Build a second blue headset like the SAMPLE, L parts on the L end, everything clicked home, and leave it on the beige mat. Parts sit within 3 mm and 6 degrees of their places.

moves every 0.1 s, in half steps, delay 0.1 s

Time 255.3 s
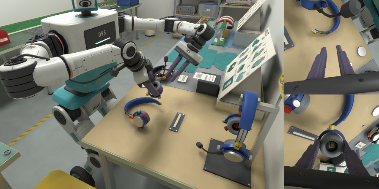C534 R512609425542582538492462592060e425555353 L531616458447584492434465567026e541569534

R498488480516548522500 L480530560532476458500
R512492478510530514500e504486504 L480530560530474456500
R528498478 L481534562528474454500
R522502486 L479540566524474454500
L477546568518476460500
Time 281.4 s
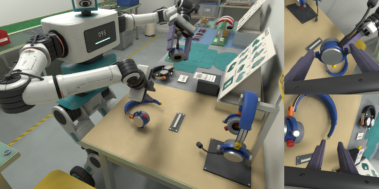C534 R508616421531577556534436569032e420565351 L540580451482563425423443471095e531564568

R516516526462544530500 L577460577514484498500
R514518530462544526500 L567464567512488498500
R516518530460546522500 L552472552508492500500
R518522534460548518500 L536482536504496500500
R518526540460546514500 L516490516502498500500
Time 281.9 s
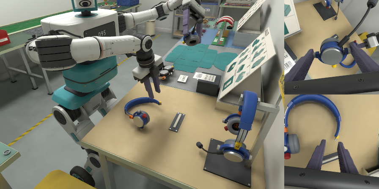C534 R513621429520597513574476562032e447542368 L558569470490572431428448455095e529559571

R518530540466540510500 L504496502
R518536534480524506500
R514534526492510502500
R506518514
R502504504
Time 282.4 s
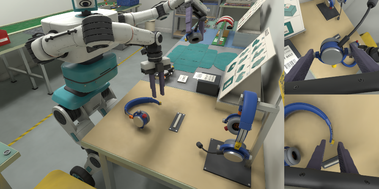C534 R518630439510598483591497541032e467539394 L561568472491573432428448454095e529558570

hold
hold
hold
R502528496
R504554492
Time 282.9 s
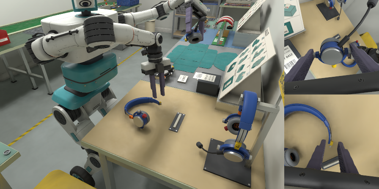C534 R518630439511598483591497541032e467539394 L560568472491573432428448454095e529558570

R504552492
R502536496
R500518498
hold
hold
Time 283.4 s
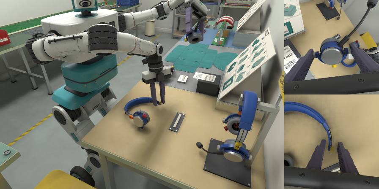C534 R519641437511598484591497541032e469545394 L560568472491573432428448454095e529558570

R500500500500500500468
hold
hold
hold
hold
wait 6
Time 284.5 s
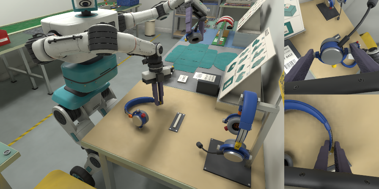C534 R519641437511598483591497541014e469545394 L560568472491573432428448454095e529558570

hold
hold
hold
hold
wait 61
R502494502502498498500
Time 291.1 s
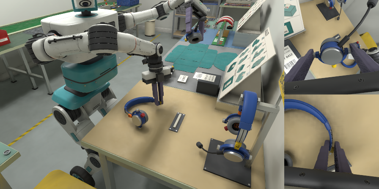C534 R519641437511598483591497541014e469545394 L560568472491573432428448454095e529558570

R506468510504494496500
R510440522504488494500
R520422544510472486500
R531418564516456476500e478464484
R535422568516450470500
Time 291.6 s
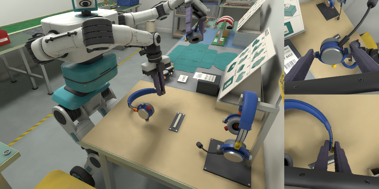C534 R523627445522597493582485555014e466540392 L561568472491573432428448454095e529558570

R533430566514448466500
R531436562510448462500
R531438562508450460500
R533438562506452458500
R533438562504454454500
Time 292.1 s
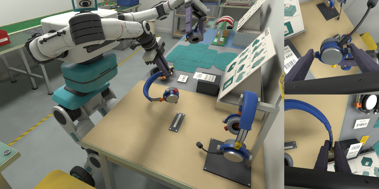C534 R531608463552583521536456582014e460536385 L560568472491573432428448454095e529558570

R535434564502458452500
R539428566502462452500e502504500
R545422564500468456500e508498512
R548422554498476464500e512494522
R546436528498486478500e506486520
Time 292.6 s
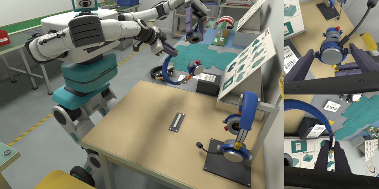C534 R542589480570556545484452586014e460537384 L561568472491573432428448454095e529558570

R538456504
R520476494
hold
R500498498
hold
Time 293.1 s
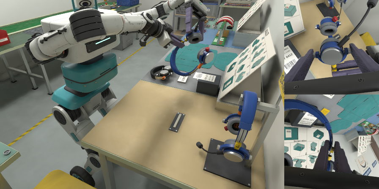C534 R549581482572551547477453585014e461534387 L561568472491573432428448454095e529558570

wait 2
R500500498498502500500
R502498498496504498500
R504494498496504498500
R506492496
R508492494
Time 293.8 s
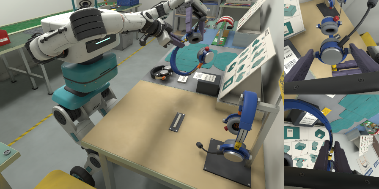C534 R549580481573552545479455587014e461533388 L561568472491573432428448454095e529558570

R510492492 L498502500
R512488490500502498500 L494506504502500500500
R514482486500504494500 L490510506506502502500
R522474480500508492500 L484518508508506504500
R528470472500510490500 L480526510510508506500
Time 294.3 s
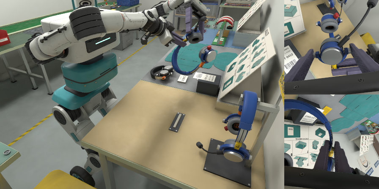C534 R551579481573552545479455587014e461533388 L560568472492573432428448453095e529558571

R530468472 L478526512
hold
hold
hold
hold
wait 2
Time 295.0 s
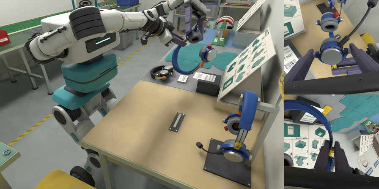C534 R551578480573552545478455587014e461533388 L560568472492573432428448454095e529558571

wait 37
R528472474 L480526510
R522478480502508494500e496492500 L486520506508504506500
R516486486500506496500 L492512502504502504500
R510492492500502498500 L496506500502502502500
R504498496500500500500 L500502500502500500510
R502500498
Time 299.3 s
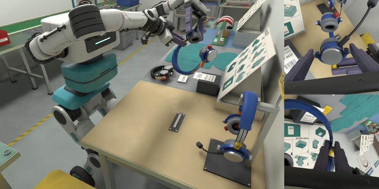C534 R551578480573552545479455587014e460532388 L561568472491573432428448454095e529558571

L498502500500502500500
hold
hold
hold
R494502500498500500500 L500496504
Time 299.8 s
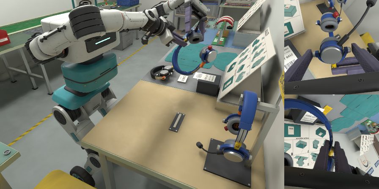C534 R551578480573552545479454587014e460532388 L561568472491573432428448454105e529558570

R476524496492498504500 L502476522
R456550492484494510500 L504456540
R436572489474490516500e492480506 L504452546
R424584485464486522500 L504458540
R420590485460482530500 L502476524
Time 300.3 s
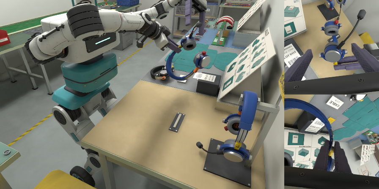C534 R542589478566562542478463590014e459530388 L561561479491573432428448454105e528556572

R420592485458478534500
R420592485458476534500
R422592485462476534500
R422592485466476534500
R426592485472478530500
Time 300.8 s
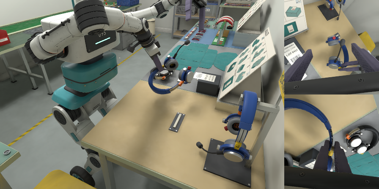C534 R520614474535591523467489594014e463530395 L562558482491573432428448454105e528555572

R444592488482484520500
R460586492490492510500 L500498500
R480566496494496504500
R494542500e510512514
R500520500e504502510 L500500500
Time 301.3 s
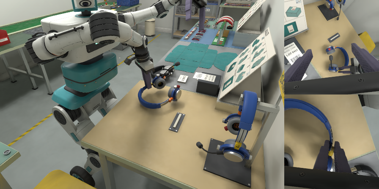C534 R507638471516598512456497590014e470539401 L562557482491573432428448454105e528555572

hold
hold
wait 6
R500500500
hold
hold
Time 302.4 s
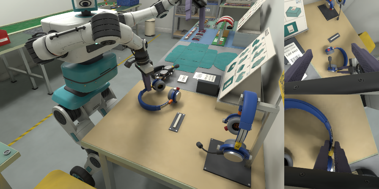C534 R507641471517598511456497590014e470539402 L562557482491573432428448454105e528555572

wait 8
R500500500500500500513
hold
hold
hold
R500498500
R496472494
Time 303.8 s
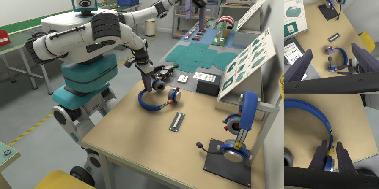C534 R507641471517598511456497590027e470539402 L562557482491573432428448454105e528555572

R490440488500500500533
R482418474
R476408460
R476420456
R480442464
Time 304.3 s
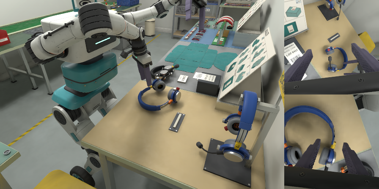C534 R503624466517598511456497590060e463531394 L562557482491573432428448454105e528555572

R488468478
hold
hold
hold
R500500500
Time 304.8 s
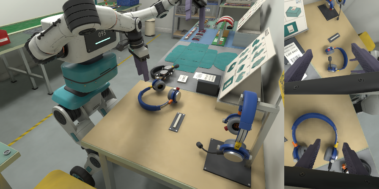C534 R500615461517598511456497590060e458527388 L562557482491573432428448454105e528555572

hold
hold
hold
hold
hold
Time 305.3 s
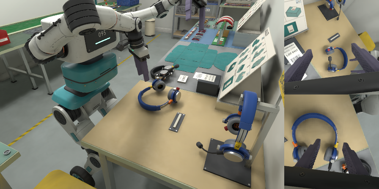C534 R500615461517598511456497590060e458527389 L562557482491573432428448454105e528555572

hold
hold
hold
hold
hold
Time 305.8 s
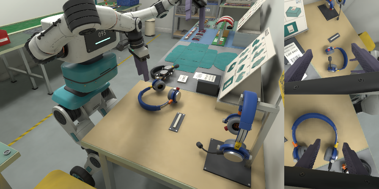C534 R500615461517598511456497590060e458527389 L562557482491573432428448454105e528555572

done
